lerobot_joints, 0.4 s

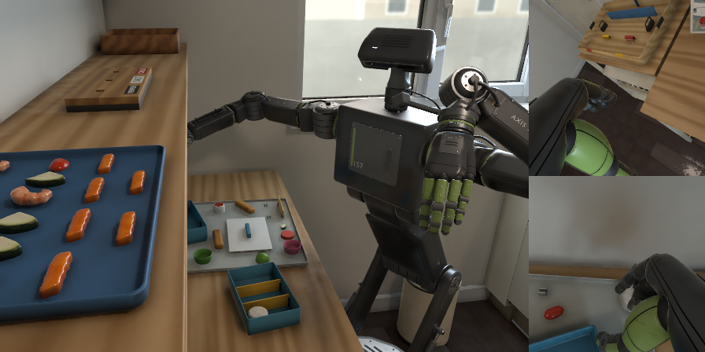R joints 81 86 -95 83 69 -44 71, 487 -598 92, 25 26 -94, 57 -82 -7, 35, tips 15 13 124, 15 81 125, 6 44 74, -10 40 66, -21 39 60. L joints 109 70 -63 122 82 -116 68, 376 333 375, -1 1 -100, -90 -43 0, 96, tips 15 12 123, 21 -106 124, 4 -106 125, -13 -107 122, -28 -104 102. Torso joints 454. Base. Camera 1046 678 740, -59 -71 -40, -77 64 0
{"right_j1.pos": 81.3, "right_j2.pos": 85.7, "right_j3.pos": -94.5, "right_j4.pos": 82.7, "right_j5.pos": 69.2, "right_j6.pos": -43.7, "right_j7.pos": 70.6, "right_grip.pos": 36, "right_thumb_x.pos": 14.7, "right_thumb_y.pos": 12.8, "right_thumb_z.pos": 124.2, "right_index_x.pos": 14.8, "right_index_y.pos": 81.0, "right_index_z.pos": 125.4, "right_middle_x.pos": 6.3, "right_middle_y.pos": 43.6, "right_middle_z.pos": 74.2, "right_ring_x.pos": -10.1, "right_ring_y.pos": 40.1, "right_ring_z.pos": 66.1, "right_little_x.pos": -21.3, "right_little_y.pos": 39.1, "right_little_z.pos": 59.7, "left_j1.pos": 109.5, "left_j2.pos": 69.8, "left_j3.pos": -62.8, "left_j4.pos": 122.0, "left_j5.pos": 82.5, "left_j6.pos": -115.7, "left_j7.pos": 68.3, "left_grip.pos": 100, "left_thumb_x.pos": 15.0, "left_thumb_y.pos": 12.0, "left_thumb_z.pos": 123.1, "left_index_x.pos": 21.1, "left_index_y.pos": -105.7, "left_index_z.pos": 124.2, "left_middle_x.pos": 4.0, "left_middle_y.pos": -106.2, "left_middle_z.pos": 125.3, "left_ring_x.pos": -12.6, "left_ring_y.pos": -106.9, "left_ring_z.pos": 121.5, "left_little_x.pos": -28.1, "left_little_y.pos": -104.4, "left_little_z.pos": 102.2, "t1.pos": 454.1, "forward.pos": 0.0, "left.pos": 0.0, "turn_left.pos": 0.0}

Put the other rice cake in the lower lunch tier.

{"right_j1.pos": 87.7, "right_j2.pos": 82.2, "right_j3.pos": -102.3, "right_j4.pos": 66.6, "right_j5.pos": 76.0, "right_j6.pos": -42.2, "right_j7.pos": 66.2, "right_grip.pos": 36, "right_thumb_x.pos": 14.8, "right_thumb_y.pos": 12.8, "right_thumb_z.pos": 124.3, "right_index_x.pos": 14.7, "right_index_y.pos": 81.1, "right_index_z.pos": 125.4, "right_middle_x.pos": 6.3, "right_middle_y.pos": 43.5, "right_middle_z.pos": 73.9, "right_ring_x.pos": -10.2, "right_ring_y.pos": 40.0, "right_ring_z.pos": 65.7, "right_little_x.pos": -21.0, "right_little_y.pos": 39.1, "right_little_z.pos": 59.7, "left_j1.pos": 109.6, "left_j2.pos": 69.7, "left_j3.pos": -62.8, "left_j4.pos": 122.0, "left_j5.pos": 82.6, "left_j6.pos": -115.8, "left_j7.pos": 68.3, "left_grip.pos": 100, "left_thumb_x.pos": 15.0, "left_thumb_y.pos": 12.0, "left_thumb_z.pos": 123.1, "left_index_x.pos": 21.1, "left_index_y.pos": -105.6, "left_index_z.pos": 124.2, "left_middle_x.pos": 4.0, "left_middle_y.pos": -106.2, "left_middle_z.pos": 125.3, "left_ring_x.pos": -12.6, "left_ring_y.pos": -106.9, "left_ring_z.pos": 121.5, "left_little_x.pos": -28.2, "left_little_y.pos": -104.4, "left_little_z.pos": 102.2, "t1.pos": 453.5, "forward.pos": -0.1, "left.pos": 0.1, "turn_left.pos": 0.0}
